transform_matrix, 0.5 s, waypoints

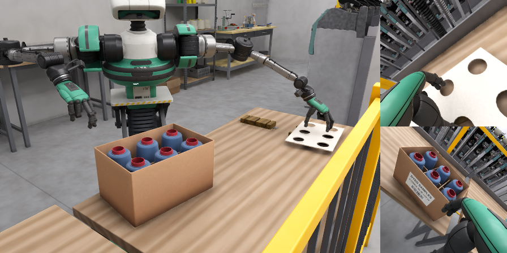R 398 -233 229, 0 -1 -100, 73 69 -1, 84, tips 15 -3 124, 24 96 126, 6 96 126, -10 40 66, -21 39 59. L 259 792 62, 0 0 -100, -73 -69 0, 83, tips 15 2 125, 24 -96 126, 7 -95 126, -10 -40 66, -21 -39 60. Base. Camera 1441 -106 597, -90 22 -37, 23 97 0
right matrix: -0.686 0.727 -0.003 0.398 0.727 0.686 -0.015 -0.233 -0.008 -0.012 -1.000 0.229; gripper: 0.084; thumb: 0.015 -0.003 0.124; index: 0.024 0.096 0.126; middle: 0.006 0.096 0.126; ring: -0.010 0.040 0.066; little: -0.021 0.039 0.059
left matrix: 0.688 -0.725 -0.004 0.259 -0.725 -0.688 0.000 0.792 -0.003 0.003 -1.000 0.062; gripper: 0.083; thumb: 0.015 0.002 0.125; index: 0.024 -0.096 0.126; middle: 0.007 -0.095 0.126; ring: -0.010 -0.040 0.066; little: -0.021 -0.039 0.060
base: 0.000 0.000 0.000

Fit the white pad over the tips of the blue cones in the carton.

right matrix: -0.686 0.727 -0.003 0.398 0.727 0.686 -0.015 -0.233 -0.008 -0.013 -1.000 0.228; thumb: 0.015 -0.002 0.125
left matrix: 0.689 -0.724 -0.002 0.260 -0.724 -0.689 0.001 0.792 -0.002 0.001 -1.000 0.031; gripper: 0.071; thumb: 0.015 -0.004 0.125; index: 0.024 -0.089 0.126; middle: 0.007 -0.088 0.126
